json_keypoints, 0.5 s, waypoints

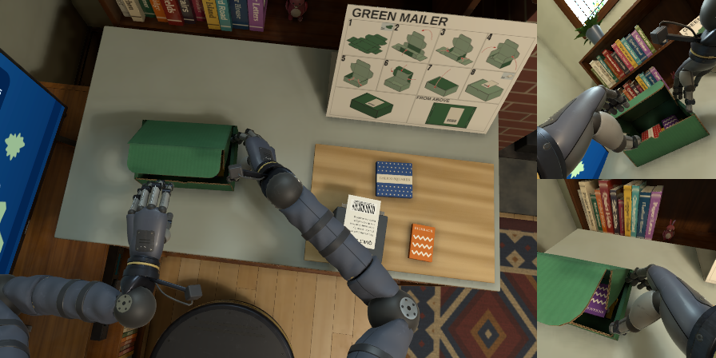R 627 -11 245, -4 58 -81, 100 1 -4, 83, tips 15 -2 125, 21 96 125, 4 96 125, -13 96 121, -28 97 106. L 488 102 341, 65 3 -76, -76 -4 -65, 57, tips 15 -11 125, 21 -83 126, 4 -83 126, -12 -84 122, -27 -87 109. Base. Camera 351 -127 1214, 24 3 -97, 11 -99 0
{"right": {"points": [630.9, -80.7, 342.7, 575.1, -11.4, 247.1, 678.0, -10.7, 243.1], "thumb": [15.3, -2.1, 124.5], "index": [21.1, 95.7, 125.3], "middle": [3.9, 96.1, 124.8], "ring": [-12.8, 95.8, 121.4], "little": [-27.7, 96.7, 106.3]}, "left": {"points": [410.2, 98.6, 432.3, 459.1, 100.8, 316.2, 517.7, 103.5, 366.7], "thumb": [14.8, -10.8, 124.8], "index": [20.9, -83.3, 125.7], "middle": [4.5, -83.1, 126.0], "ring": [-12.3, -83.7, 121.7], "little": [-27.4, -86.7, 109.4]}, "base": [0.0, 0.0, 0.000]}

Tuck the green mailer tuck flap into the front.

{"right": {"points": [631.2, -80.8, 332.5, 581.8, -12.6, 236.5, 669.6, -11.7, 232.1], "thumb": [9.9, 1.9, 124.7], "index": [19.2, 92.6, 125.4], "middle": [3.9, 96.3, 124.8], "ring": [-12.8, 96.0, 121.4], "little": [-27.3, 97.3, 105.8]}, "left": {"points": [448.7, 96.7, 465.2, 458.8, 97.1, 332.3, 559.0, 101.8, 390.6], "thumb": [14.8, 12.2, 122.8], "index": [21.0, -105.1, 123.8], "middle": [4.5, -106.0, 125.0], "ring": [-12.4, -107.3, 121.8], "little": [-28.5, -104.1, 102.2]}, "base": [0.1, 0.0, 0.000]}
